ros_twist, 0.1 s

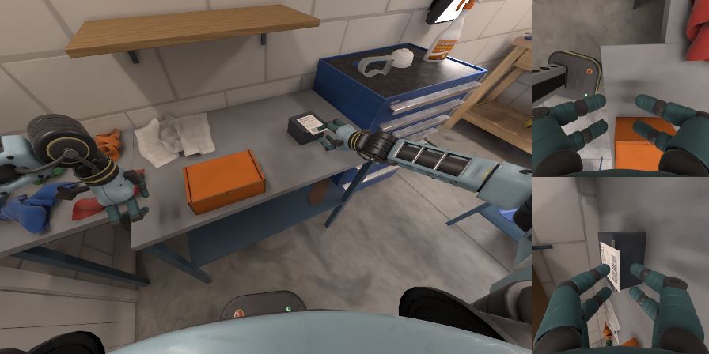R 646 -289 84, 84 34 -42, -39 -16 -91, 25, tips 19 -21 131, 19 21 131, -19 21 131, -19 -21 131. L 377 288 107, -1 0 -100, 96 27 -1, 31, tips 19 24 109, 19 -23 109, -19 -23 109, -19 23 109. Base. Head -6 52. Camera 128 -8 515, 61 -6 -79, -10 -99 0

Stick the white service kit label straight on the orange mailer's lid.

right_twist: {linear: {x: 0.059, y: 0.025, z: -0.012}, angular: {x: 0.00, y: 0.00, z: 0.00}}
right_gripper: {position: 0.026}
right_thumb: {thumb_x: 0.000, thumb_y: 0.000, thumb_z: 0.000}
right_index: {index_x: 0.000, index_y: 0.000, index_z: 0.000}
right_middle: {middle_x: 0.000, middle_y: 0.000, middle_z: 0.000}
right_ring: {ring_x: 0.000, ring_y: 0.000, ring_z: 0.000}
left_twist: {linear: {x: 0.000, y: 0.000, z: 0.000}, angular: {x: 0.00, y: 0.00, z: 0.00}}
left_gripper: {position: 0.031}
left_thumb: {thumb_x: 0.000, thumb_y: 0.000, thumb_z: 0.000}
left_index: {index_x: 0.000, index_y: 0.000, index_z: 0.000}
left_middle: {middle_x: 0.000, middle_y: 0.000, middle_z: 0.000}
left_ring: {ring_x: 0.000, ring_y: 0.000, ring_z: 0.000}
cmd_vel: {linear: {x: 0.000, y: 0.000}, angular: {z: 0.00}}
head: {pan: 0.00, tilt: 0.00}
